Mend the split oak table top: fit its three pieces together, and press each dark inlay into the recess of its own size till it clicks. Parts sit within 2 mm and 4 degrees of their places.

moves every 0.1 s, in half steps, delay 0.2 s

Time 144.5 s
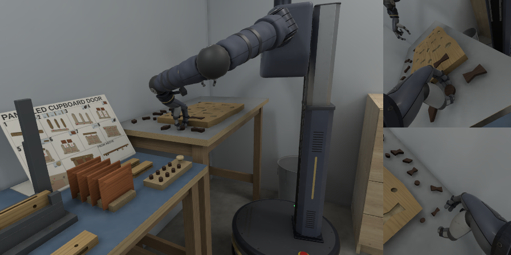C516 R527543650500600500404500530050t515514624i523580625m506579625r490540566l479539560e628482663 L486572505502600504446504416025t515474624i523434625m506434625r490460561l479461555e516506425

L504458502i500506499r500499497l500500498
L525448517
L552450535
L571468549r499499499l500499499e496488501
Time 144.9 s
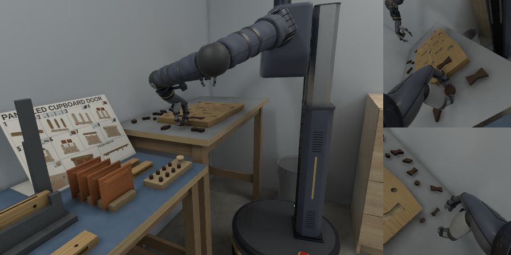C516 R527543650500600500404500530050t515514624i523580625m506579625r490540566l479539560e628482663 L487566506502600504446504416025t515474624i524434625m507434625r490460558l479461553e516504424

L581486557
L584496559
L586500561r500498499l500499499
L587502560
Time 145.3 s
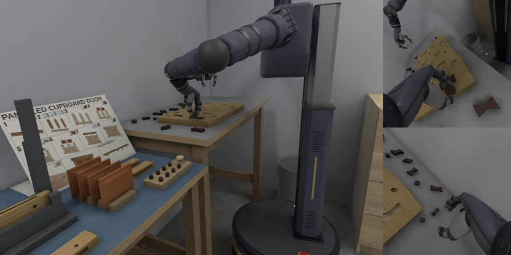C516 R527543650500600500404500530050t515514624i523580625m506579625r490540566l479539560e628482663 L503560517501600503446504416025t515474624i524434625m507434625r490459557l478460552e516502424

L582502556
L561508542
L535510525e492510520
L515508512e494500509
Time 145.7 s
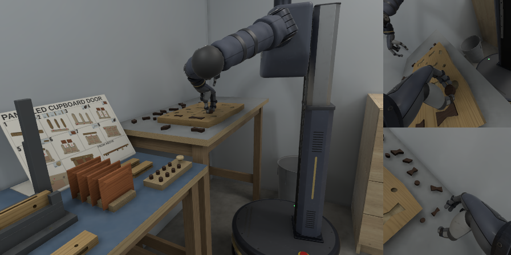C516 R527543650500600500404500530050t515514624i523580625m506579625r490540566l479539560e628482663 L521560529502600503446504416025t515474624i524434625m507434625r490457556l478459551e513506430

hold
L499500498
hold
hold
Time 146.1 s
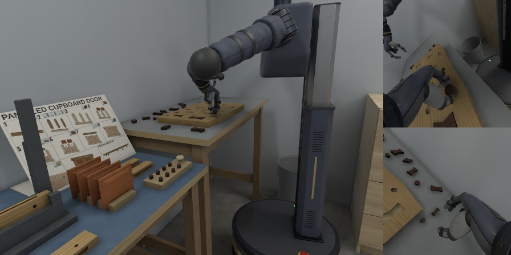C516 R527543650500600500404500530050t515514624i523580625m506579625r490540566l479539560e628482663 L524562532502600504446504416025t515474624i524434625m507434625r490457556l478459551e511507433

hold
L500510500500498500500
L498520501
L498518501
L500512500
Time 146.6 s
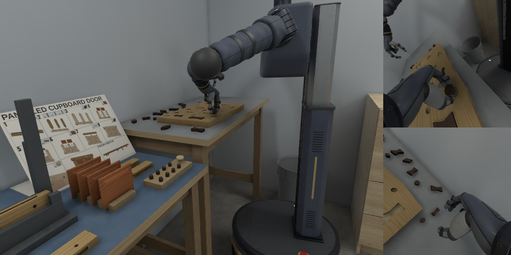C516 R527543650500600500404500530050t515514624i523580625m506579625r490540566l479539560e628482663 L524563532502600504447504416025t515474624i524434625m507434625r490457556l478459551e511507433

L502506499
L500504500
L500506500
hold
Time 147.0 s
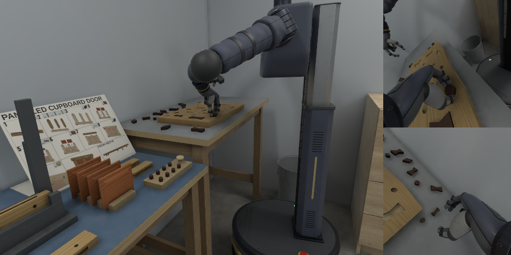C516 R527543650500600500404500530050t515514624i523580625m506579625r490540566l479539560e628482663 L524565532502600504447504415025t515474624i524434625m507434625r490457556l478459551e512508433

L500506500
hold
hold
L500502500t501491498m500504499l500499500
L499500498t501494499i499504499m500503499
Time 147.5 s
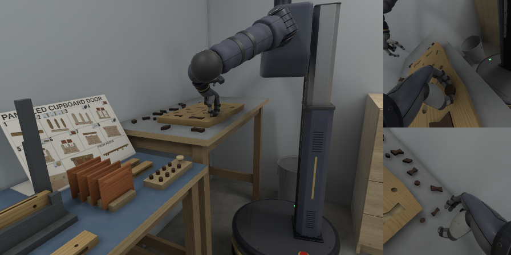C516 R528543650500600500404500530050t515514624i523580625m506579625r490540566l479539560e628482663 L524566532502600504447504415025t515474624i524434625m507434625r490457556l478459551e512508433

Lt501495499i499503499m500502499r500500501l501500501
Lt501496500m500502500r500501502
L500500500t501497500i499503499m500501500r500501503l501501502
Li499502500r500501503l501501503
Lt500498500l500500501
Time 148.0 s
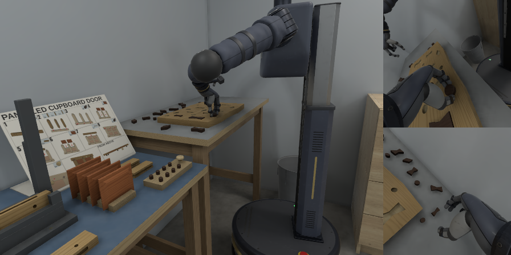C516 R527543650500600500404500530050t515514624i523580625m506579625r490540566l479539560e628482663 L524566532502600504447504415026t515475624i524434625m507434625r490458557l478459552e512508433

Lt500499500i500501500m500501500r500500499l500500499
Lt500501500i500499500m500499500
Lt500502500i500498500m500498500l500500499
Lt500503500i500496500m500496500
Lt500504500i500496500m500495500
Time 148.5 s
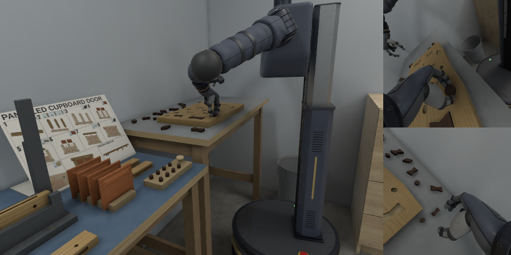C516 R527543650500600500404500530050t515514624i523580625m506579625r490540566l479539560e628482663 L524566532502600504447504415028t515476625i524433626m507433625r490458558l478459553e512508433

Lt500505500
hold
Lt500504500
hold
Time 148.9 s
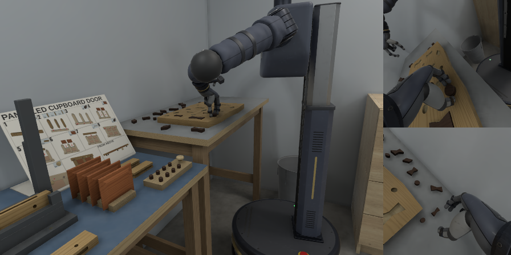C516 R527543650500600500404500530050t515514624i523580625m506579625r490540566l479539560e628482663 L524566532502600504447504415036t515479624i524429626m507428625r490458558l478459552e512508433

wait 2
L500496500
L500490500
L499484498t500498500i500499500r500500502l500500502
L501480497498500501500r500501504l500500503
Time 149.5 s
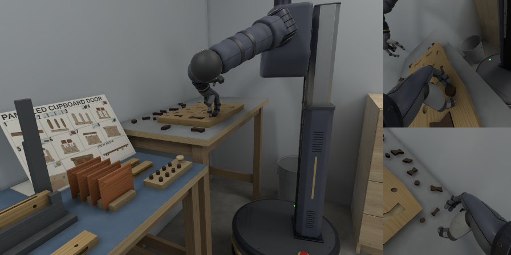C516 R527543650500600500404500530050t515514624i523580625m506579625r490540566l479539560e628482663 L524565532502600504447504415039t515482624i524428626m507428625r490458558l478459552e512508433

L499472496492500505500r500501504l500500503
L496464491485500510500t500498500r500501505
L491466475477500513500t500499500r500501503l500500502
L488474460472500516500r500500502
